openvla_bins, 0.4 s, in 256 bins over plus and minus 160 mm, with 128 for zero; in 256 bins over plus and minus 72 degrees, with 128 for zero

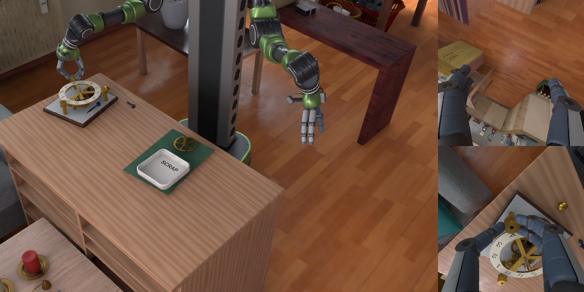R -612 -294 2067, -3 73 68, 98 -13 18, 16, tips 0 -17 144, 12 15 146, -12 17 146. L 308 -39 1585, 11 96 25, 47 -28 84, 126, tips 0 75 145, 12 -74 147, -12 -74 147. Base. Camera 2073, 4 -74 -67

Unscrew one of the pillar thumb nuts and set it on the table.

128 128 128 128 130 131 42 128 116 132 128 139 131 128 140 131 128 128 128 128 128 128 255 128 128 128 128 128 128 128 128 128 128 128 128
